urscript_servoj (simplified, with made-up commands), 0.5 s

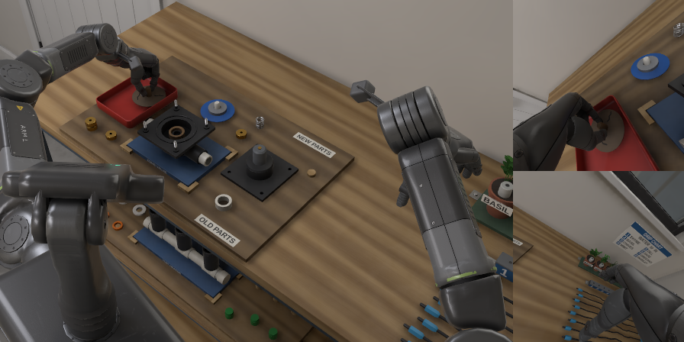R joints 117 27 -76 86 -103 96 -124, 543 -99 331, 0 0 -100, 100 0 0, 96, tips 15 -12 123, 21 106 124, 4 106 125, -13 107 122, -28 104 102. L joints -56 109 32 52 134 -39 -28, 497 688 43, 0 0 -100, -99 -17 0, 2, tips 15 -35 124, 16 -59 125, 7 -45 64, -10 -43 57, -22 -42 52. Torso joints 256. Base. Camera -89 -452 1061, 44 53 -72, 77 -64 0
right: servoj([2.0365, 0.4745, -1.3277, 1.4925, -1.8055, 1.6743, -2.1627])
right: rq_move(0)
right: set_thumb([0.015, -0.012, 0.123])
right: set_index([0.021, 0.106, 0.124])
right: set_middle([0.004, 0.106, 0.125])
right: set_ring([-0.013, 0.107, 0.122])
right: set_little([-0.028, 0.104, 0.102])
left: servoj([-0.9782, 1.9012, 0.5584, 0.9027, 2.3349, -0.6855, -0.4939])
left: rq_move(249)
left: set_thumb([0.015, -0.035, 0.124])
left: set_index([0.016, -0.059, 0.125])
left: set_middle([0.007, -0.045, 0.064])
left: set_ring([-0.010, -0.043, 0.057])
left: set_little([-0.022, -0.042, 0.052])
set_torso([0.256])
set_base([0.000, 0.000, 0.0000])

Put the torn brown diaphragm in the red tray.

left: servoj([-0.9644, 1.9012, 0.5452, 0.9122, 2.3207, -0.6811, -0.4684])
left: rq_move(235)
left: set_thumb([0.015, -0.031, 0.124])
left: set_index([0.015, -0.063, 0.125])
left: set_ring([-0.011, -0.043, 0.056])
left: set_little([-0.021, -0.042, 0.052])
set_base([0.000, 0.000, -0.0001])
